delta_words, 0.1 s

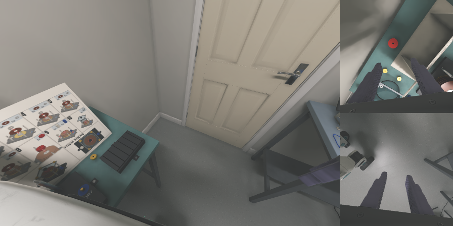R 386 336 97, 0 100 0, 92 0 38, 42. L -657 197 197, 0 100 0, 97 0 24, 65. Base. Head 15 45. Camera 1368, 0 71 71, 100 0 0

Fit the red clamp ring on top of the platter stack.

R left 1 L left 12 down 31 away 5 tipaway 0
